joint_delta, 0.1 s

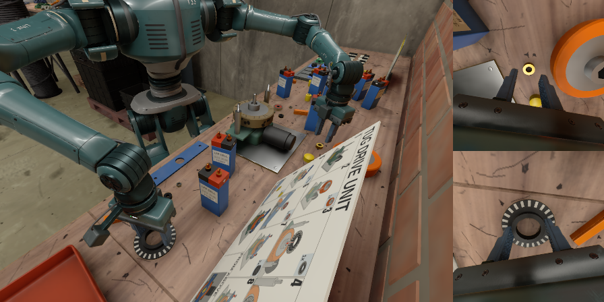R joints 90 46 -115 84 -87 65 -90, 507 -288 877, 0 1 -100, -80 -60 0, 55. L joints 79 49 -91 81 -95 80 110, 523 306 911, 0 -1 -100, 98 -21 0, 38. Torso joints 440. Base. Camera 789 -303 1315, -62 46 -64, 59 80 1

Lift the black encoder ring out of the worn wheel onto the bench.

R501501500503499501502515 L501500500500500501500500 B500500500
